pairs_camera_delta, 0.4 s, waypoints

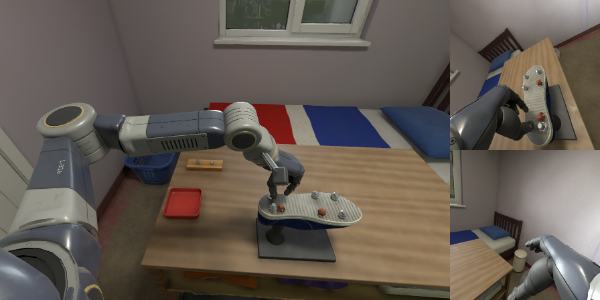R 565 216 150, 15 23 96, 87 -49 -2, 96, tips 15 -12 123, 21 106 124, 4 106 125, -13 107 122, -28 104 102. L 140 106 528, 0 78 63, -94 20 -26, 10, tips 15 -29 125, 16 -63 126, 6 -44 75, -10 -40 66, -21 -39 60. Base. Head 22 39. Camera 636, 0 -78 -63

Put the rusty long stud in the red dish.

R: position x=+0 y=+0 z=+0 | L: position x=+0 y=+2 z=-4 rotation rx=-1.1 ry=-20.7 rz=-15.4 grip=+11 thumb thumb_x=+0 thumb_y=+7 thumb_z=-1 index index_x=-1 index_y=-8 index_z=-1 middle middle_x=+0 middle_y=+0 middle_z=+0 ring ring_x=+0 ring_y=+0 ring_z=+1 little little_x=+0 little_y=+0 little_z=+0
